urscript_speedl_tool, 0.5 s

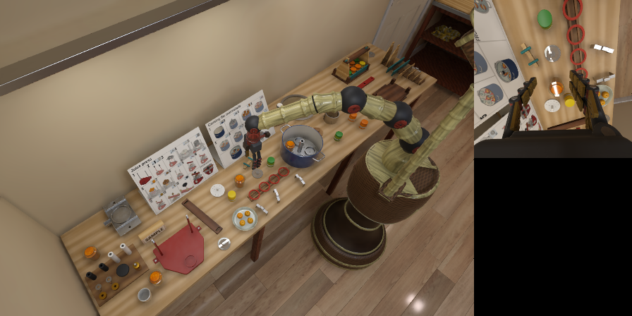R 80 1260 873, 1 100 0, 49 0 -87, 76. Base. Camera 1435, 0 82 57, 100 0 0

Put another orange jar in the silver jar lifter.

speedl(in_tool([-0.136, 0.016, 0.114, 0.00, 0.01, -0.28]), a=5)
rq_move(109)
set_base([0.000, 0.000, 0.000])
